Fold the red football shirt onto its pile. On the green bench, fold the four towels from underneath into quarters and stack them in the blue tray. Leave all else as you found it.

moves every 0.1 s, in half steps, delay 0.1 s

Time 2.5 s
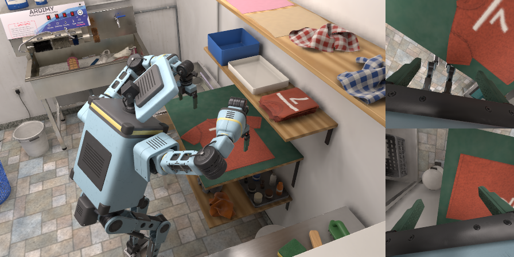C539 R536750523501600500433500574110e504708454 L480751611500600500567500426110e412706646

hold
L495490507501502496500
L490474521504506491500
L480452537507512484500
L473436551512516479500
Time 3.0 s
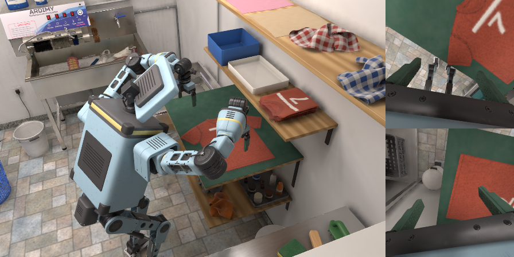C539 R536750523500600500433500574110e504708454 L478747614505600502565498424110e410705648

L468424558513518475500
L468422558512520473500e423478530
L468422558512520473500
L470422558513518475500
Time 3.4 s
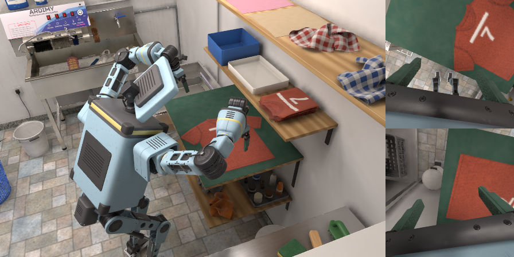C539 R536750523501600500433500574110e504708454 L472731626525597508553494415110e395701655

L470420560513518475500e443512529
L470420558513520475500e447518528
L468422558512520473500e441510521
L468420558512518473500
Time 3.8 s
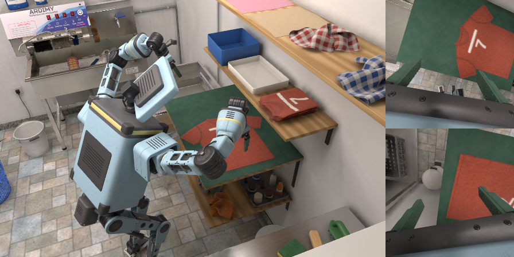C539 R536750523500600500433500574110e504708454 L465714639545589512538493408110e382702661

L468418556512518473500e455516518
L470418556513518475500e467522518
L470420558513518475500
L468420556513518475500
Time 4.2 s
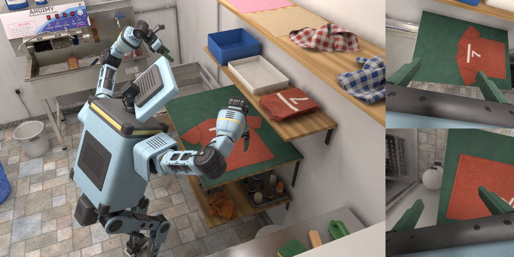C539 R536750523501600500433500574110e504708454 L458696651563577512524495403110e371705665

L470428548511516475500e480516511
L477446536508512482500e492514508
L489468523506508488500e497508505
hold
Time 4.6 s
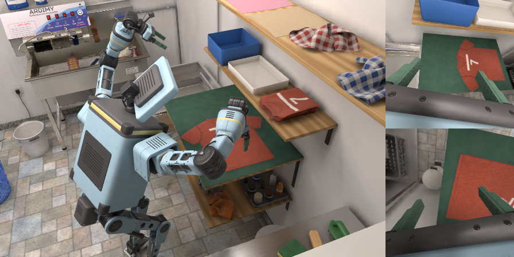C539 R536750523501600500433500574110e504708454 L452682661575565509513499401110e366708667

hold
hold
R500498500 L500500500
R496482501503502495500 L500498500502500498500
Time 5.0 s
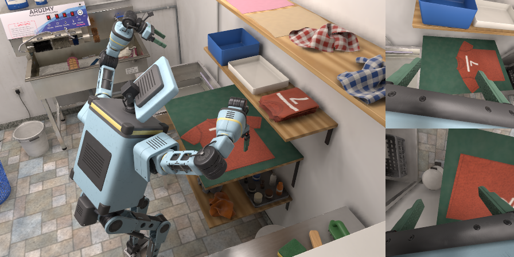C539 R536750523501600500433500574110e504708454 L452681661576564509512500401110e366709667

R492462502508504488500 L502496500501500494500
R486438503512506481500 L500494500502498489500
R482420504516510478500 L500492502501498487500
R480410504517510476500 L502492502501500485500
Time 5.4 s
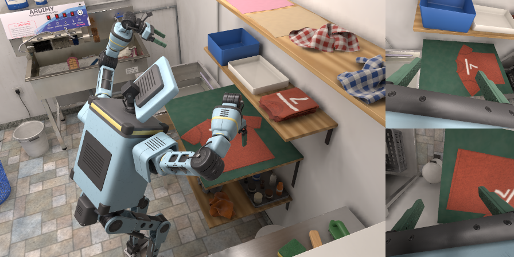C539 R534740524511599506436502577110e502707451 L452680661580559510513500401110e365710668

R482410502517510476500 L502492500503500485500
R482412502517510476500 L502490500503498485500
R482412502515510476500 L502490500501498485500
R482410504515510474500 L502492500501500485500
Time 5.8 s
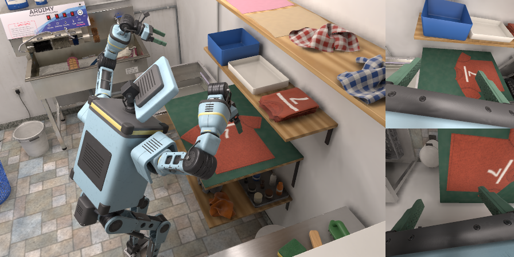C539 R530721525530594517443503582110e495702448 L453678661586550512514500401110e362712669

R482410504517510474500 L500492502503500485500
R480410502517510476500 L500490502503498485500
R480408500517510476500 L502490500503498485500
R482408502517510476500 L502490500503498485500
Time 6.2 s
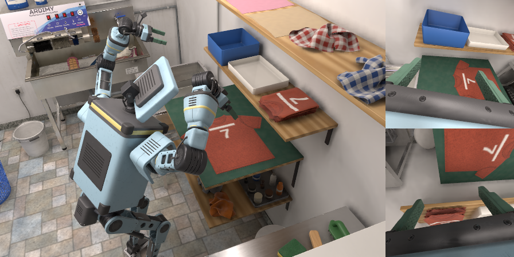C539 R526701525549584525450503586110e487696447 L453676662591540514515500401110e360715670

R482410502517510476500 L502492500501500485500
R482410502517510474500 L502492502501500485500
R482410500515508474500 L502492502501500485500
R484426500512508481500 L500492500501498487500
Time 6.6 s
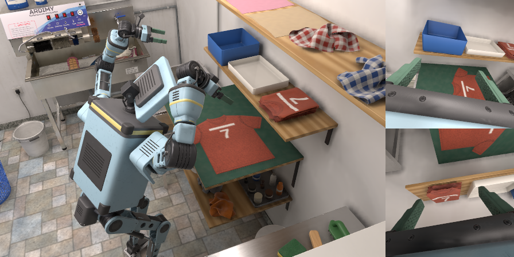C539 R522681526565569530457502590110e478690448 L454675662594530514515500401110e357718671

R490448500509506486500 L500494500502498491500
R496474501
R500492500502500498500
hold
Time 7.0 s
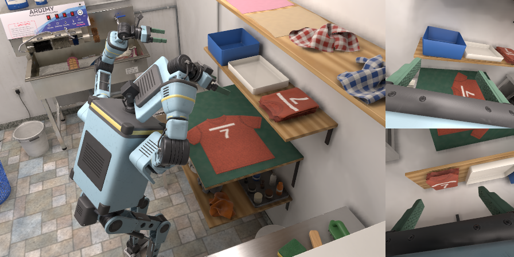C539 R520671526572562532460500591110e473687449 L454674662596525516516500401110e356720672

hold
B500500499
B500500491
B500500477
B500500461
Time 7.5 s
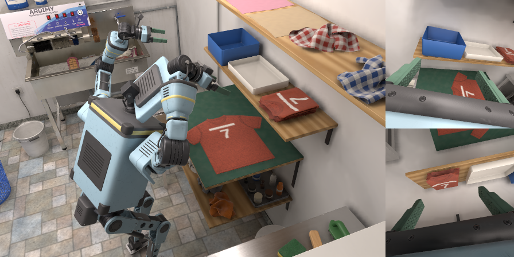C539 R520671525572562531460500592110e473687448 L455674661596525515515500401110e357720672

B500500447
B500500438
L500498500 B500500433
B500500431
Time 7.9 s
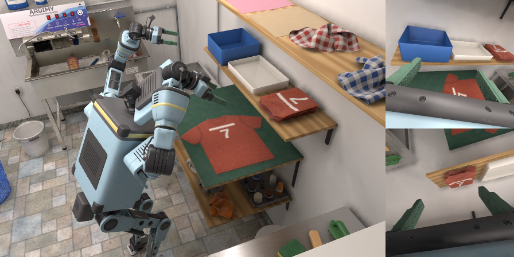C539 R517671506576562520474500597110e459687437 L473674651597525500500500400110e378720676

B500500435
B500500443
B500500455
B500500470
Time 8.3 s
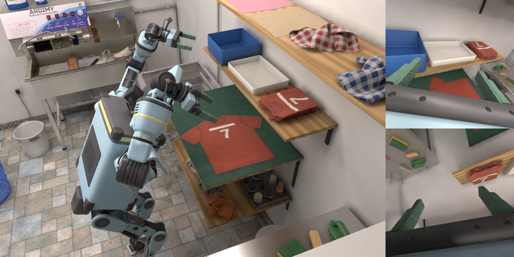C539 R509671482579562505493500600110e439687426 L494673633595525482481500402110e406720675

B500500486
hold
hold
hold
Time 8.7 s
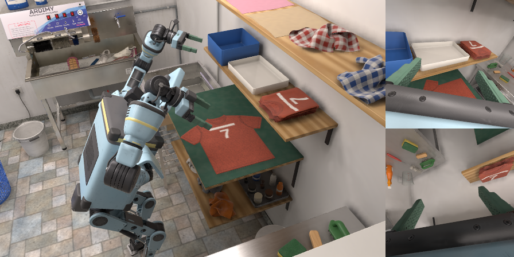C539 R506671476579562501499500600110e433687423 L499673627594525476476500403110e414720674

hold
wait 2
R503502495502500500500
R506506488504498501500
R508512482507498503500e500516484
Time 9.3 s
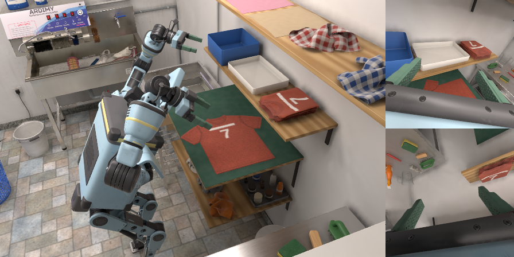C539 R506671476579562501499500600110e433687423 L499673627594525476476500403110e414720675

R511516475509498502500e498520480
R512520473511496504500e501526475
R516524470513494505500e504532470
R521532467515494505500e505540468
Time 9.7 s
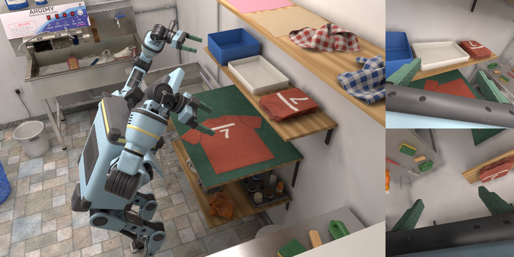C539 R508675471577563507497493600110e433692419 L499673627594525476476500403110e414720675

R523538466519494504500e506546464
R526542468522490505500e510552463
R529548473522488505500e516558464
R532556478524486507500e521564465
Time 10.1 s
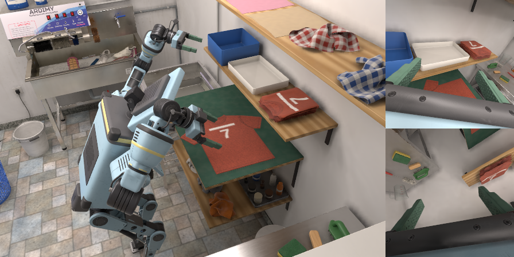C539 R513682463574564520492479597110e435701411 L499673627594525476476500403110e414719674

R532560489526484506500e525570466
R534562498526480506500e532574470
R536566512528478506500e537578475
R535566529528476506500e543578482
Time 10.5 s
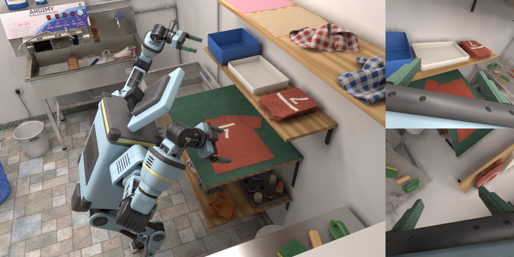C539 R520695460568561541481460590110e440717404 L499673627594525476476500403110e414720675

R535564545530472506500e553578490
R533562562530468506500e559578497
R526560580528466506500e569578507
R520554596526464504500e573574516
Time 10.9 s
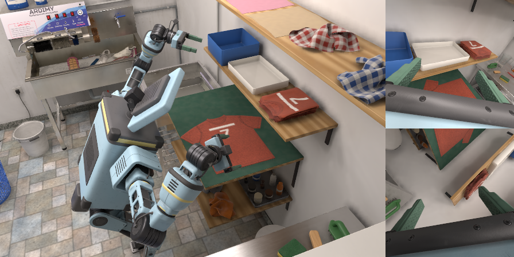C539 R527709469554552567466441573110e451734401 L499673627594525476476500403110e414720674

R512550608523462503500e576566526 Le500502500
R505546614516462500500e577558534
R497544615510460498500e580546544
R494550612501460496500e577532550
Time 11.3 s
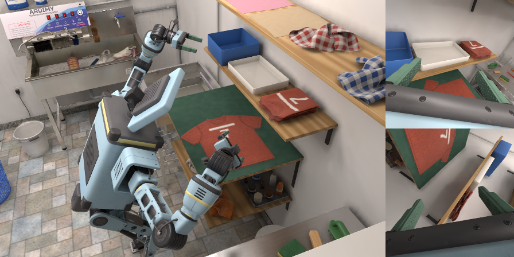C539 R530720492531540586450429550110e468748407 L499673627594525476476500403110e414720674

R493554604492460490500e574524555
R491560596484462483500e568512556
R493568586477462481500e562502556
R492570574472462476500e556492557
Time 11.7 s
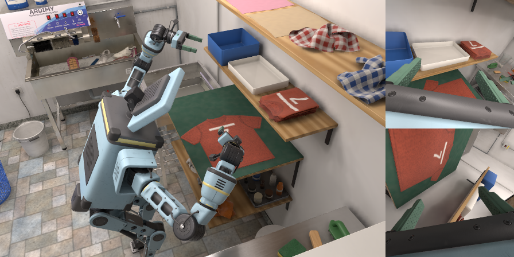C539 R529732515507543590433435536110e484754418 L499673627594525477476500403110e414720674

R494572563467462473500e549486555
R495572552465460473500e548480559
R495570542463460473500e544474560
R495562534463462473500e537468555
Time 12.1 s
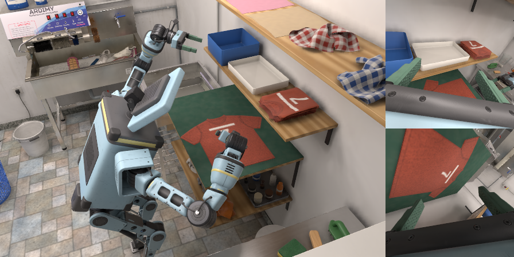C539 R528748529492563577413458526110e496751431 L499673627594525476476500403110e414720674

R498558527463464473500e533468554
R498554519464464475500e528466553
R501546512464464477500e524462552
R503538505464466477500e519458549
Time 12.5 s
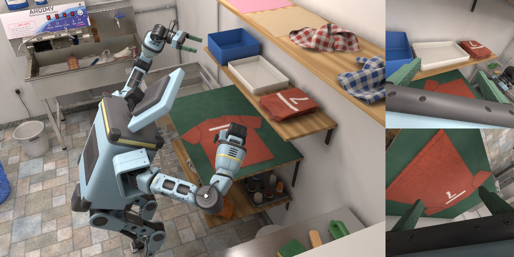C539 R527761535487583554402480507110e503745442 L499673627594525476476500403110e414720674

R506532501465470479500e516460542
R509526496467474483500e511466541
R510522492470476486500e508470535
R510516492475478487500e505470530
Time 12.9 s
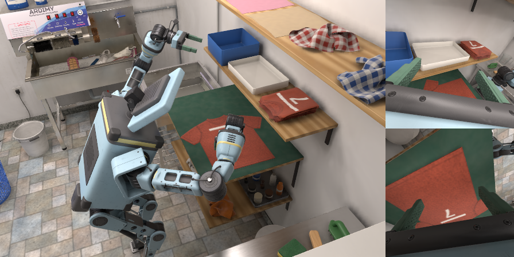C539 R528768536491596527401494487110e506737452 L499673627594525476476500403110e414720674

R510512490477482487500e504474528
R508506490479484490500e501474522
R508502492482488492500e500476520
R506504492484490493500e502488518
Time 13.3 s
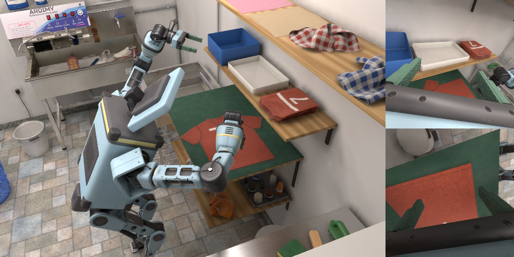C539 R530771534497600509404499473110e507730458 L499673627594525476476500403110e414720675

R507500494491494496500e500490510
R503502497495496497500
R502500498498498498500
hold
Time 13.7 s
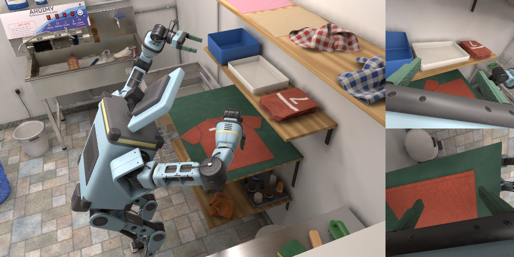C539 R532772532500600501405500468110e507728460 L499673627594525476476500403110e414720674

hold
L502512502497494503500
R500502500500500500495 L502526502492488508495
R500504500 L503542503486480511500
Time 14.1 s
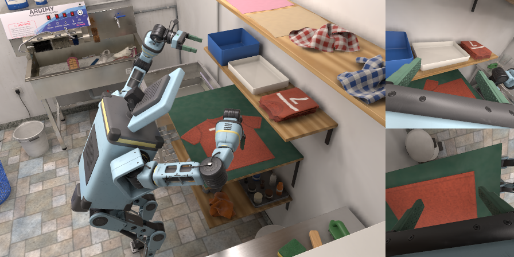C539 R532772532500600500405500467110e507728460 L499674627594525478477499403110e414720675

R500504500500500500494 L505552505485474514496
R500504500 L505556505483472516500
R500504500500500500496 L505558503481472517497
R500504500 L505558503481472517500
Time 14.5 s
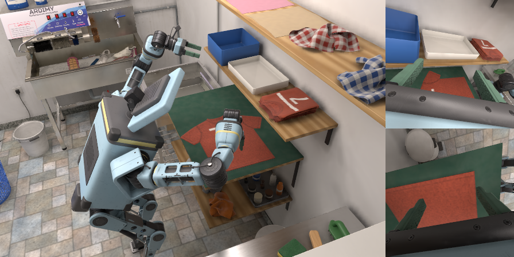C539 R532772532500600500405500467101e507728460 L500685628594533491495487401101e413720675

R500504500500500500497 L505558505481474517496
R500504500 L505558505482474518500
R500504500500500500496 L503558503482472518497e507494496
R500504500 L502558502483472516500
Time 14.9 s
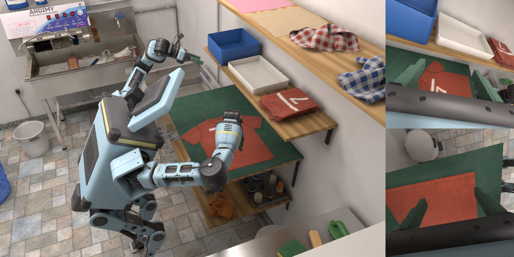C539 R532773532500600500405500467094e508729460 L501697629590544504518474405094e415721674

R500504500500500500496 L502558502483472516496
R500504500 L503560503481474517500
R500506500500500500497 L503558503481474517496
L502558502482472518500
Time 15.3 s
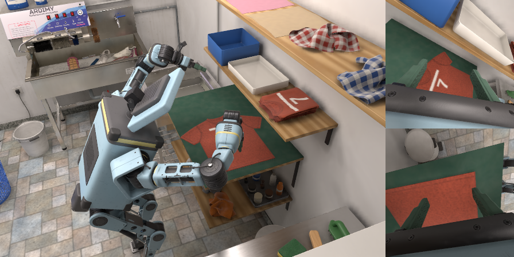C539 R532774532500600500405500467086e508729460 L502710629581556516541465416087e418720673

R500504500500500500496 L502558500484472518497
R500504500 L502558500483472516500
R500506500500500500497 L502558502481472517496
L500556502481474517500
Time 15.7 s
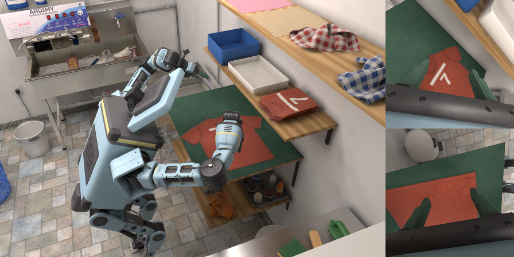C539 R532775532500600500405500467079e508730460 L502723629569569524562462431080e424721671

R500504500500500500496 L500558500481474517497
R500504500 L500558500481472517500e517504492
R500504500500500500497 L502558500483472516496e513500493
R500504500 L500556498483474516500e515504493
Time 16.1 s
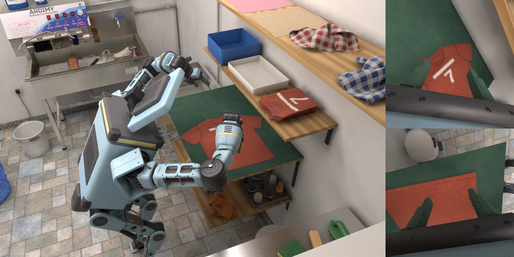C539 R532776532500600500405500467072e508730460 L502735630554580526579462452073e428723670

R500504500500500500496 L500556498481474517497e513508495
R500504500 L500556498481472517500e513508495
R500504500500500500497 L502556498481472517496e514514497
R500504500 L502556498481472517500
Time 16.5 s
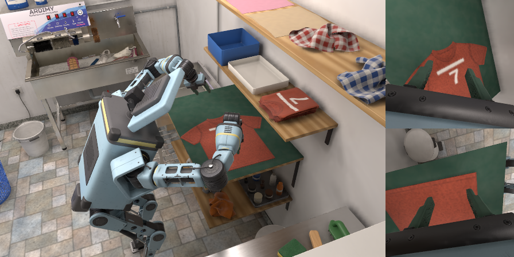C539 R532777532500600500405500467065e508731460 L502748629539589524591467474066e431725668

R500504500500500500496 L502558498481474517497
R500504500 L499556496483474516500
R500504500500500500497 L499556496483472516496
R500504500 L501556494481472517500
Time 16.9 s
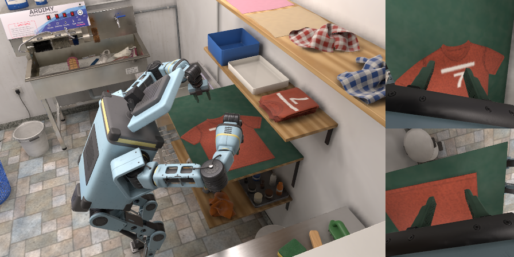C539 R532778532500600500405500467058e508731460 L502760629523596518597477498059e434729667

R500504500500502500496 L501556496481472517497
R500504502 L501554496481474517500
R500504500 L501552496483474516500
R500504500 L501542496486478511500
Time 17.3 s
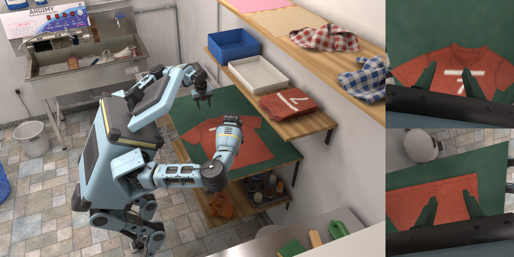C539 R532779532500600500405500468051e508731460 L502772628508599508597491520052e437736667

L501530496490484508500
R500502500 L500514498
L500504500498498500497
L500500500500500500497
